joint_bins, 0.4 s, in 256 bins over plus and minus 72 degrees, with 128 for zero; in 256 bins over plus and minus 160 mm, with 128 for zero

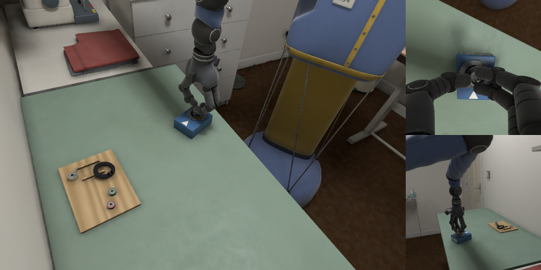R joints 113 55 -123 126 -71 2 78, 600 -328 867, 0 0 -100, 18 98 0, 3, tips 0 -15 159, 15 11 161, -15 11 160. Torso joints 639. Camera 1200 -41 1433, -64 -27 -72, -48 87 10

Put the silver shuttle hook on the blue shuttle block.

127 126 127 124 126 134 124 0 128 128 128 128 128 128 128 128 128 128
